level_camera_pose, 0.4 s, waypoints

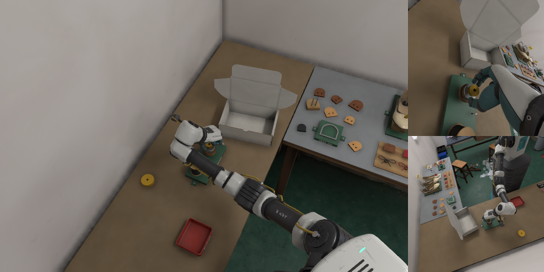R -27 1159 780, 0 100 0, 75 0 66, 36, tips 15 21 124, 24 73 125, 6 72 125, -10 40 66, -22 39 60. Base. Camera 2051, -3 82 58, 100 4 0
R493790445500600500575500566036t500500500i500500500m500500500r500500500l500500500 B500500500

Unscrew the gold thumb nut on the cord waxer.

R493790445500600499573500569020t500508501i500492500m500495500
